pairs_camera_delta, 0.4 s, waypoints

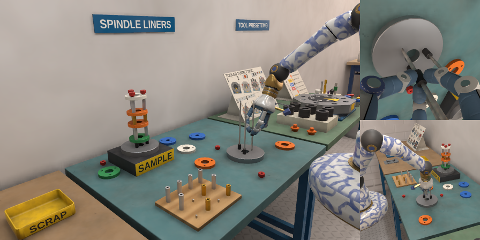R 292 42 1069, -40 92 5, -81 -32 -50, 10, tips 0 -12 146, 12 7 147, -11 6 146. Base. Camera 1289, -4 -96 -29

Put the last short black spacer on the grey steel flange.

position x=+2 y=+52 z=+15 rotation rx=+0.2 ry=+0.1 rz=-0.2 grip=-10 thumb thumb_x=+0 thumb_y=+3 thumb_z=-1 index index_x=-5 index_y=-3 index_z=-3 middle middle_x=+5 middle_y=-2 middle_z=-2 | base forward=+0 left=+0 turn_left=+0.0
